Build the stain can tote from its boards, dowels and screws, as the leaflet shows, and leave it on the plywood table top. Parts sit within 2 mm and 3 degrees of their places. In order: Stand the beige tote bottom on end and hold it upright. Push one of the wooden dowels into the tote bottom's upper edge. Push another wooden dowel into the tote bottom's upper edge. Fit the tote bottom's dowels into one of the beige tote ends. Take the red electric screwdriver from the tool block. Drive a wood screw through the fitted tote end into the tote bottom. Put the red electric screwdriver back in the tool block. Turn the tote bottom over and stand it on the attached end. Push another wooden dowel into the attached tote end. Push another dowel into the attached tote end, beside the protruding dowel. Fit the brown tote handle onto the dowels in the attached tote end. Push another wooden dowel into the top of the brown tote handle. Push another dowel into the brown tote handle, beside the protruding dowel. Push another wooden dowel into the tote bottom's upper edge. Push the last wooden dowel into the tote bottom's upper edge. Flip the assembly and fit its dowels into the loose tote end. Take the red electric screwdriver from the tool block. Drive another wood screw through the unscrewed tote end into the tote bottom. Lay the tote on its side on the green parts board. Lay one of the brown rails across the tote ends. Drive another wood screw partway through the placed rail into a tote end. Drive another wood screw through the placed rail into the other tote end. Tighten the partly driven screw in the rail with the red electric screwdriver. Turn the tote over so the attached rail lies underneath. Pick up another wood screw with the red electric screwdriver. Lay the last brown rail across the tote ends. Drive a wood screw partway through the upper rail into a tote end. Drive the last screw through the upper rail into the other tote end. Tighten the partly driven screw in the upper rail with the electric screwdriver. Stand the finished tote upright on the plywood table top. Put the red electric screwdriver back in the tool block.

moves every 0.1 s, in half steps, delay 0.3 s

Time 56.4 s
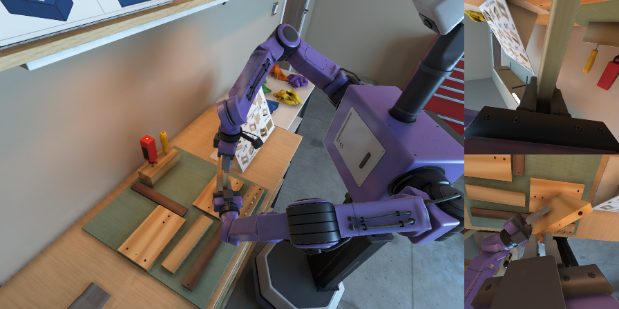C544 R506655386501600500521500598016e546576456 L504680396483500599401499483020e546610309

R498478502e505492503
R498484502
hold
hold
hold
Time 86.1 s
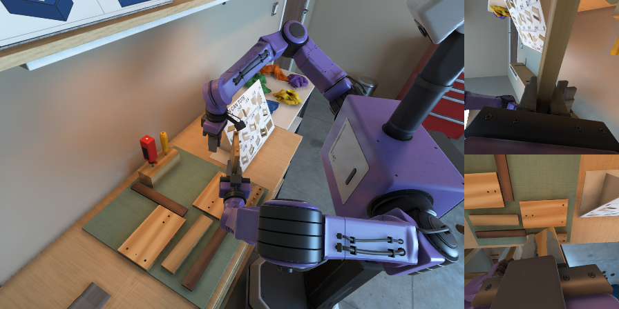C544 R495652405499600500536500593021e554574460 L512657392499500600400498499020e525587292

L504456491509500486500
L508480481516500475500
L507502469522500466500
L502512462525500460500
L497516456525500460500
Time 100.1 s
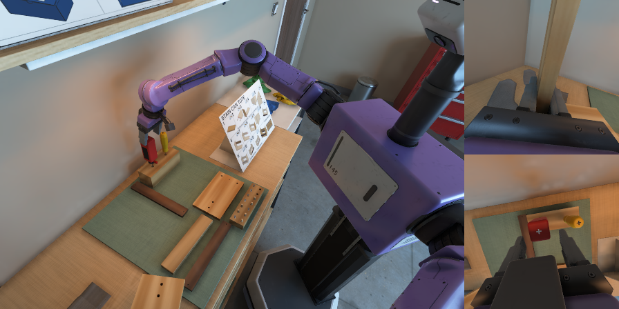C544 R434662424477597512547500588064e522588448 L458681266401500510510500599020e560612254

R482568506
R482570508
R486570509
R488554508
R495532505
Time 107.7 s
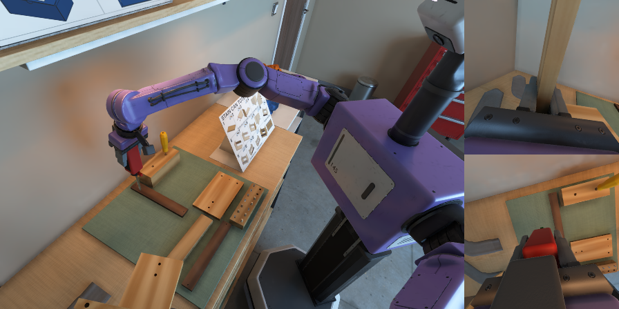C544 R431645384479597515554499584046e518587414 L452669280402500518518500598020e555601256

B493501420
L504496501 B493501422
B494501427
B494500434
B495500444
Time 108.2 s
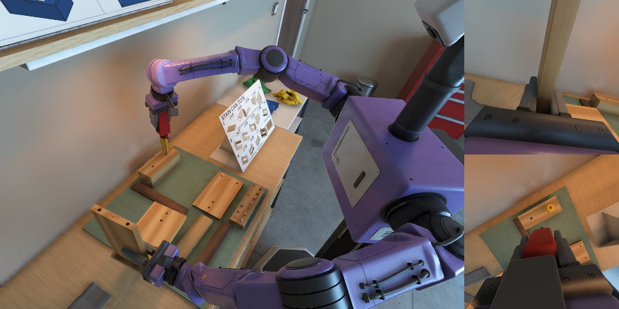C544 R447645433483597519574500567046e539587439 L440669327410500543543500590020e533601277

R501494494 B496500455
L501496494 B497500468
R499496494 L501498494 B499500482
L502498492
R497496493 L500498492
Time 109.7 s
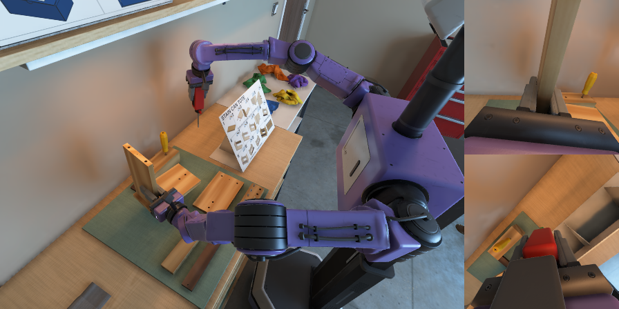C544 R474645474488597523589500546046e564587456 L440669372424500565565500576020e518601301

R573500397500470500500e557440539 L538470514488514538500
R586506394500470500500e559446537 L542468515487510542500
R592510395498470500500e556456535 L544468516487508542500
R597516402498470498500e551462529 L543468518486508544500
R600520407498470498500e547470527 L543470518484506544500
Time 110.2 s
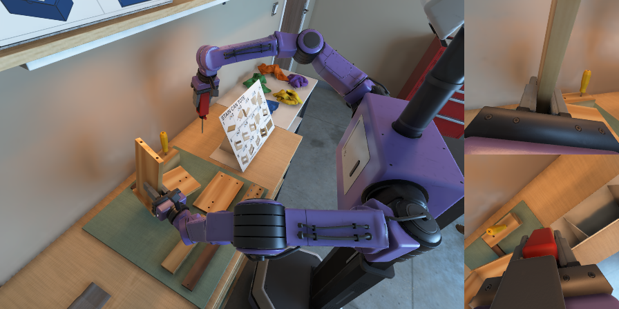C544 R481645462485596522582500558046e572578462 L444665374429491570568516571020e518602302

R603526412500470498500e544474522 L543472518484504544500
R607528415500470500500e540480521 L543474518485502542500
R610530419498470500500e537484518 L541474517484502544500
R611532422498470500500e533486515 L541478517484502544500
R611536424498470498500e525490509 L541480517484500544500
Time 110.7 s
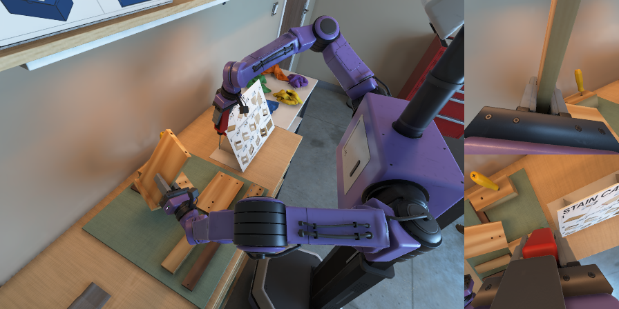C544 R501650441480596518567500575046e583570468 L453660378437478575561547564020e518601302

R609536423500470498500e516492503 L541482517484500544500
R605536421500468498500e507492497 L541484517484498544500
R601538422500468500500e496494491 L540484515484498544500
R576546441500474500500 L540486515485496542500
R547550463500482500500 L538488514482496543500
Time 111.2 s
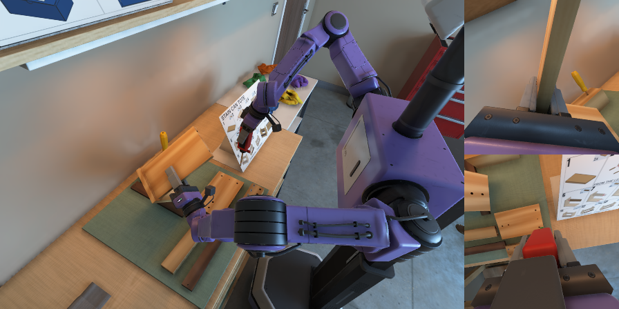C544 R524657424477596513548500588046e590567471 L462655382446470579541572556020e518601303

R520538484498490498500 L538492514482496543500
L535494516482496543500
L536496514482496543500
L538496514482494543500
L538498512482494543500
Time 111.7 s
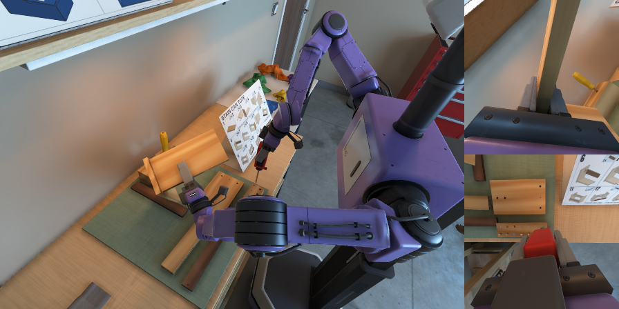C544 R539667412475596509532500595046e586567469 L470653385455464582513588546020e518601303

L536498512483494541500
L534502512481494541500
L534504514481494541500
L534506514480492543500
L532506511480492543500
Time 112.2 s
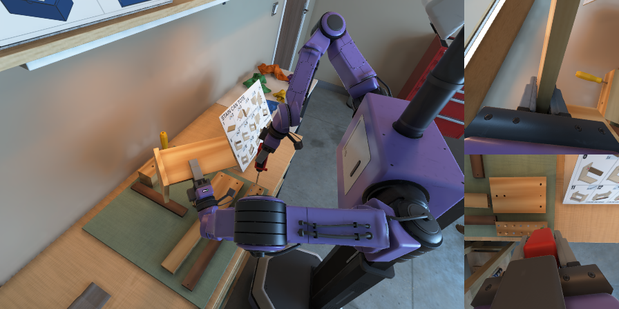C544 R539668412475597508532500595046e586568469 L478653388463463585482593532020e518601303

L532508511479492542500
L530510511479494542500
L530514511479494542500
L528516510479492540500
L529518508477492540500
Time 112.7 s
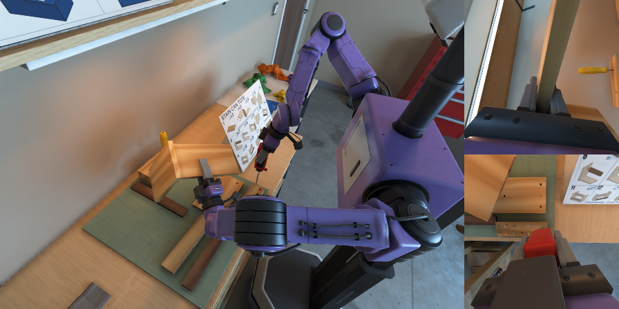C544 R539668412475597508532500595046e586568469 L485655391468467589453587516020e518601303

L527518508477490540500
L525520507475492540500
L525522507475490540500
L523524507475492540500
L521526505475492540500e500502500
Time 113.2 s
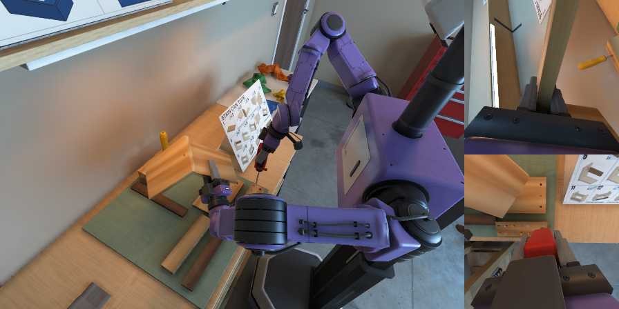C544 R539668412475597508532500595046e586567469 L490659393472473592428569498020e518600303

L520530504473492537500e500500500
L520530504473490537500e500502500
L518532504473490537500
L516534503473490539500
L512534503472490537500
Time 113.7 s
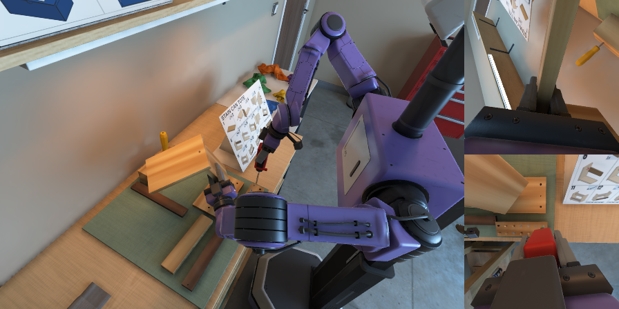C544 R539668412475597508532500595046e586568469 L495665394472484595412544481020e518600304

L512536501472492537500
L508536500475494529500
L506536499482496525500
L502540500
L502540500496498507500
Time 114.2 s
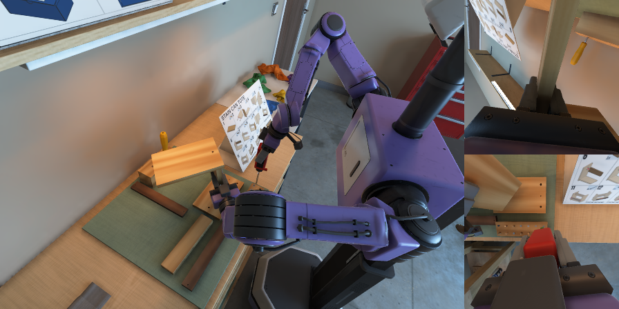C544 R539668412475597508532500595046e586568469 L498673395467496594406513468020e518600305

L502530500
hold
hold
L500508498
hold
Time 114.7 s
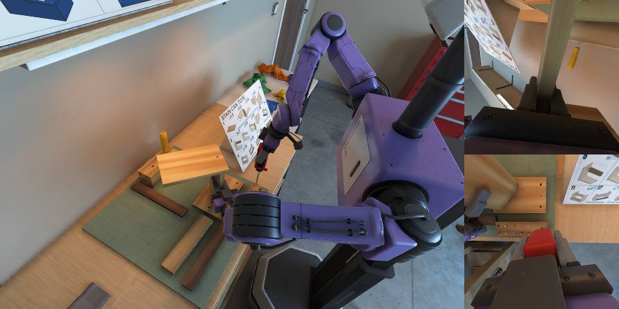C544 R539667412475597508532500595046e586568469 L498681395466500594406500466020e518605308

hold
hold
R496500501
R493500503
hold
hold
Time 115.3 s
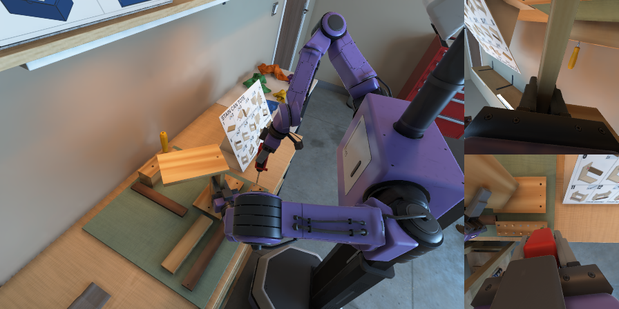C544 R539667412475597508532500595046e586568469 L499681395466500594406500466020e518605308

hold
R498504500
R496508499500500498500
R496514499
R498514500
R498514500
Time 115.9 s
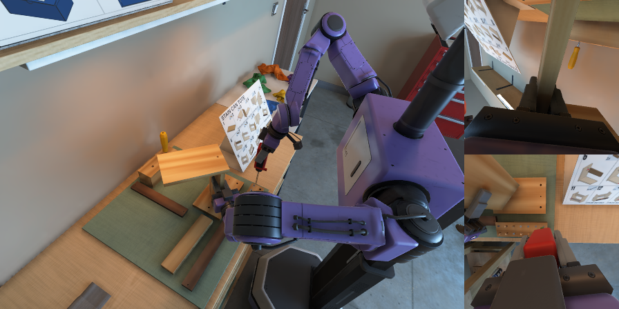C544 R539668413475597508532500595046e586568469 L499681395466500594406500466020e518605308

R500512500
hold
hold
R498492502
R498486502
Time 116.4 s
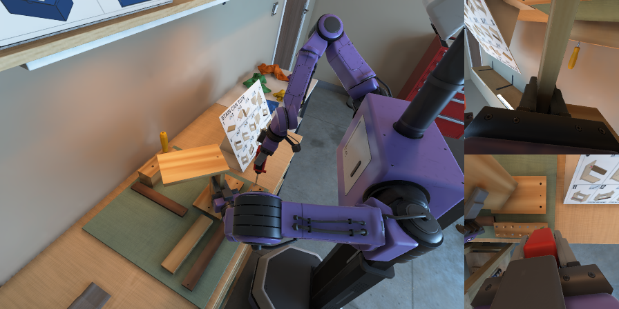C544 R538671412476597508532500595046e584569468 L499681395466500594406500466020e518605308

R498478502e512496509
R500476500
R500472500
R498468500
R498466500
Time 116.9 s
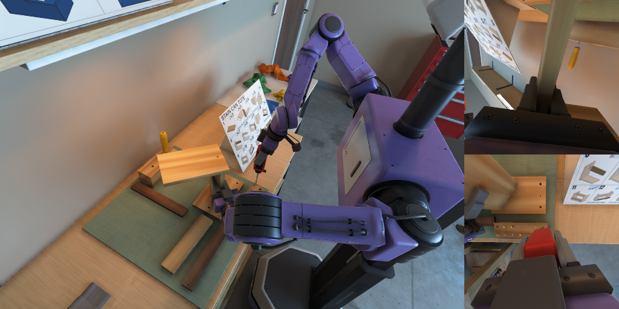C544 R538670413476597508532500595046e585569468 L499681395466500594406500466020e518605308

R498464500
R498466500
R498468500
R498480500
hold
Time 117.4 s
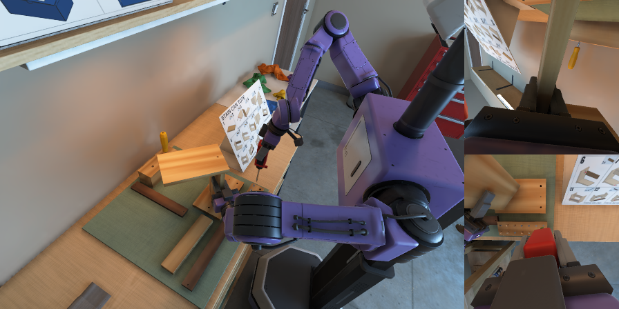C544 R539663413476597508531500595046e588566469 L499681395466500594406500466020e518605308

hold
hold
hold
hold
R500526500e485516503
R500550500
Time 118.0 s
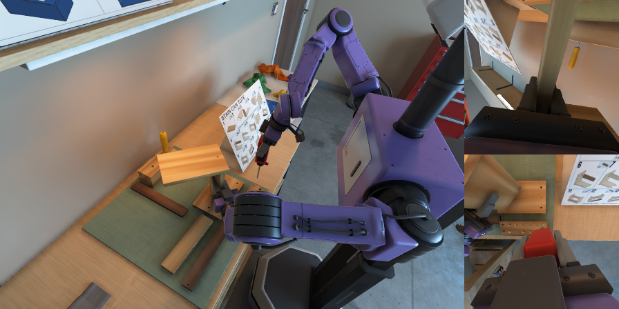C544 R538659412476597508532500595046e590564470 L499681395466500594406500466020e518605308

R500550500
hold
hold
hold
hold
hold
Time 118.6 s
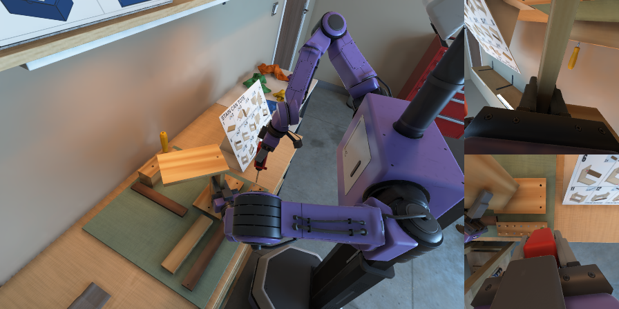C544 R538666412476597508532500595046e586568469 L499681395466500594406500466020e518605308

R498500502
R494506501
R491514502
R491518502
R493516503
R498512502
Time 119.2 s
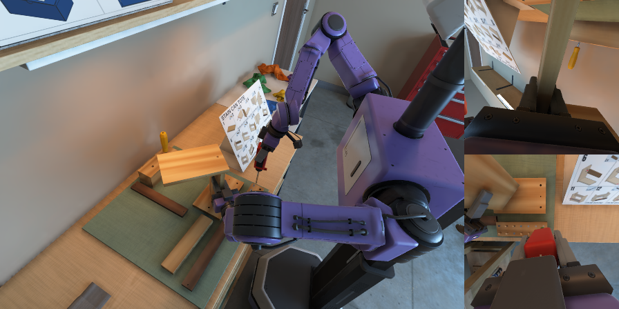C544 R538667413476597508532500595046e586568469 L499681395466500594406500466020e518605308

R500510500
R500508500
hold
R498502500
R500496502
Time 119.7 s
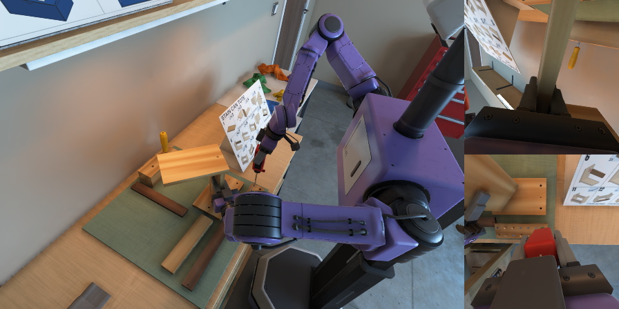C544 R537670413476597508532500595046e584569469 L499681395466500594406500466020e518605308

R500486500
R500476500
R500470500 L500508498
R498468500e517492508
R498466502
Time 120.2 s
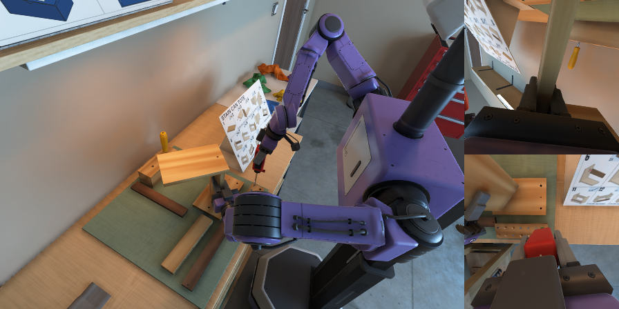C544 R537669413476597508532500595046e585568469 L499681395466500594406500466020e518605308

R498464500
R498466502
R498468500
R498480500
hold
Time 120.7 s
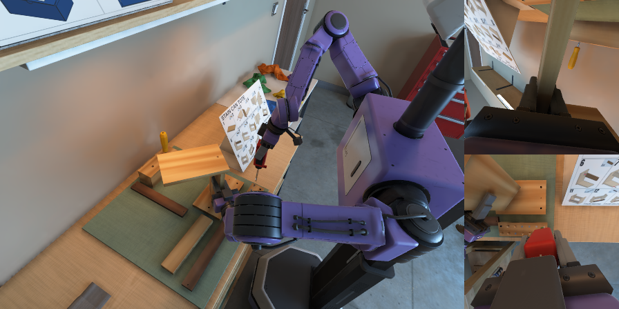C544 R538662413476597508532500595046e588566470 L499681395466500594406500466020e518605308

hold
hold
hold
R498526500
R498550500e472522498
R500550500e474522498
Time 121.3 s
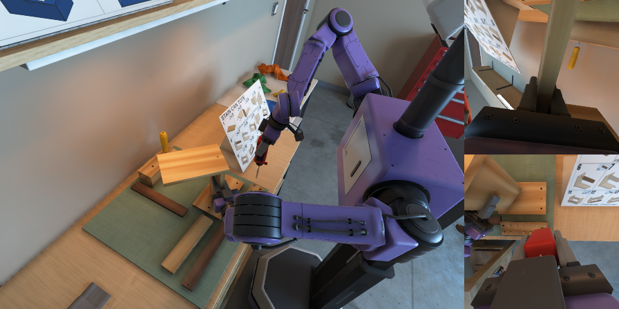C544 R537658413476597508532500595046e590565470 L499681395466500594406500466020e518605308

Re487514501
R500506500
hold
hold
hold
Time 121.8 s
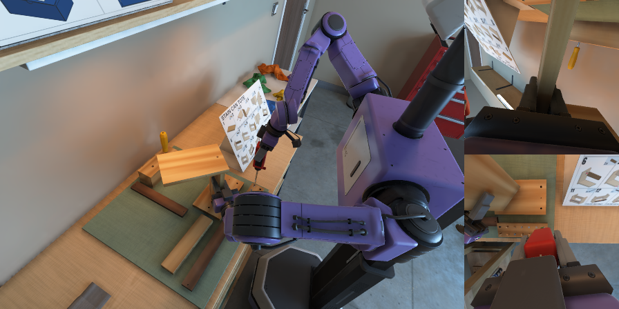C544 R537666413476597508532500595046e587568469 L499681395466500594406500466020e518605308

R504508499500500502500
R509516498
R511522498502500502500
R504518499
R500514500
R498512500
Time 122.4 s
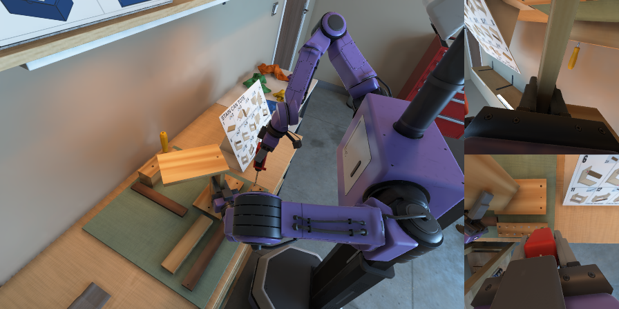C544 R538667413475597508532500595046e586568469 L499681395466500594406500466020e518605308

hold
hold
R500500502
R500494502
R500486502
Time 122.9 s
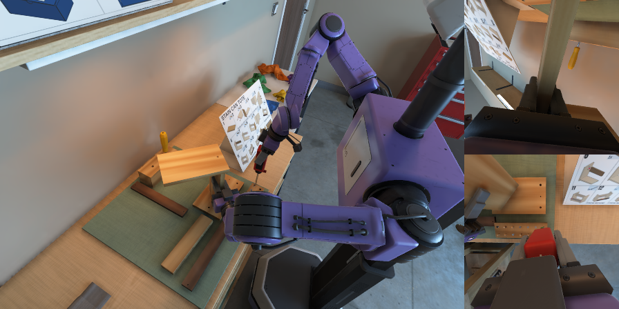C544 R539670412475596509532499595046e584568468 L499681395466500594406500466020e518605308

R498476500
R498470500
R498468500
R498466502
R498464502e520492511
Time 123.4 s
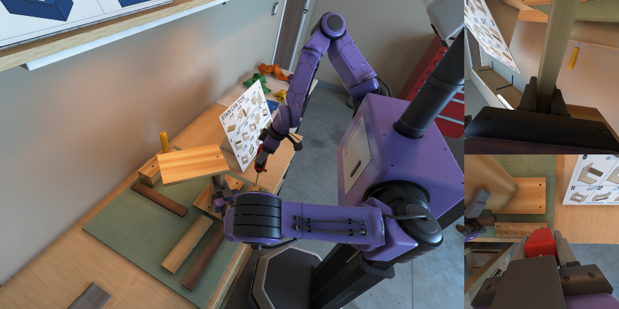C544 R539668413475596509532499595046e586567468 L499681395466500594406500466020e518605308

R498466500
R498470500
R498478500
hold
hold
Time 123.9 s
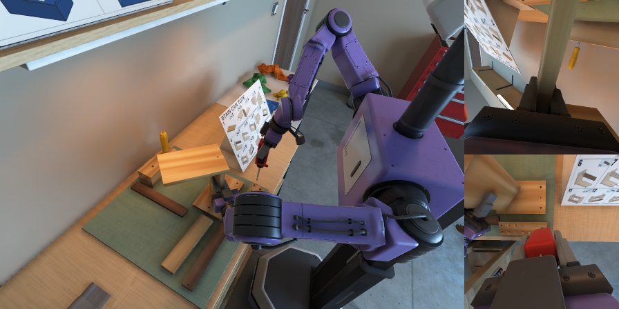C544 R539661413475596509532499595046e590565470 L499681395466500594406500466020e518605308

hold
R498528500
R500552500
R500550500
R500526500
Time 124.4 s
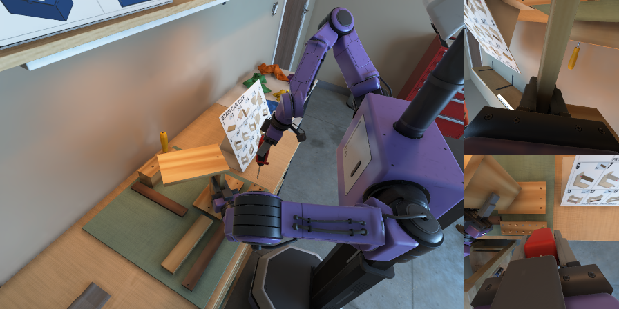C544 R539658413475596509532500595046e591564470 L499681395466500594406500466020e518605308

hold
hold
hold
hold
R496508501498500502500e497512505
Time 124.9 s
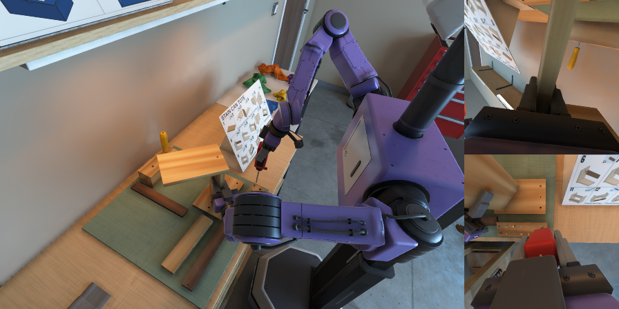C544 R539665413475596509532499595046e587566468 L499681395466500594406500466020e518605308

R494518501e490516506
R496522501
R498520500
R498514500
R500512500
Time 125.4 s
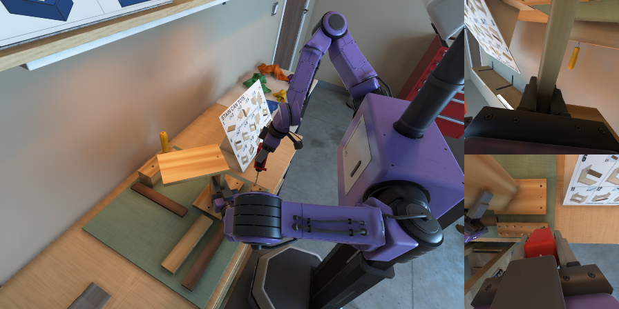C544 R538667413474596508532501595046e587567469 L499681395466500594406500466020e518605308

hold
R500506502
R500500502
R498494502
R500486502
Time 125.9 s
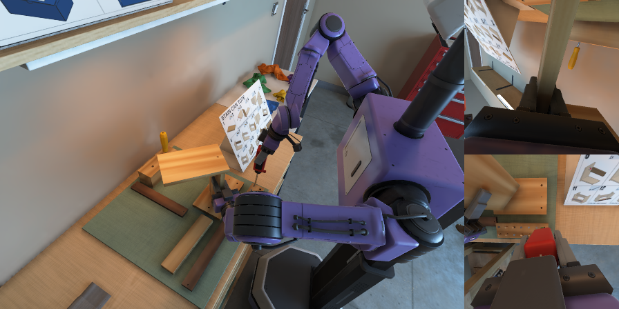C544 R538670412474596508532501595046e585568469 L499681395466500594406500466020e518605308

R498476500
R500470500
R498468500
R498466500e519492508
R498464500
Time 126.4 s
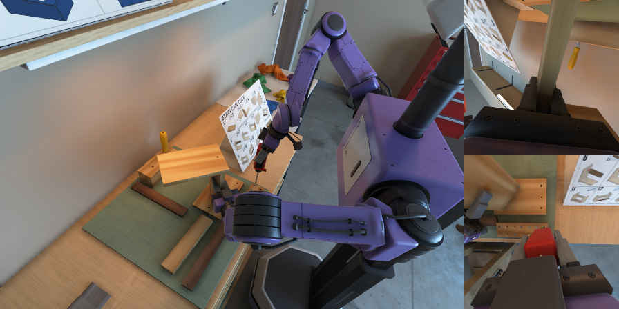C544 R538667413474596508532501595046e586567469 L499681395466500594406500466020e518605308

R498466500
R498470500
R498480500
hold
hold
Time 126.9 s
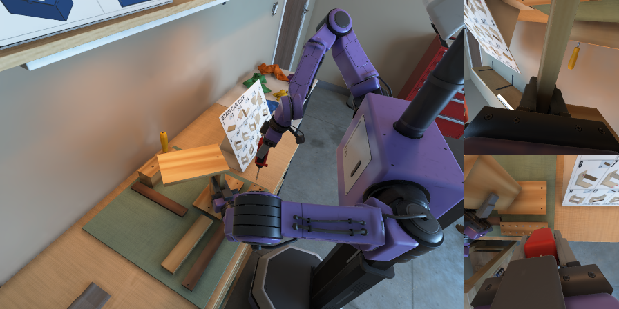C544 R539660413474596508532501595046e590565470 L499681395466500594406500466020e518605308

hold
R498526502
R500550500
R500550500e472520496
hold
hold
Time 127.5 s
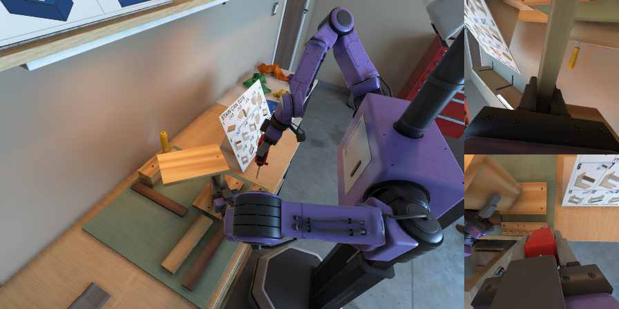C544 R538659413474596508532501595046e591564470 L499681395466500594406500466020e518605308

hold
hold
hold
hold
R496510501
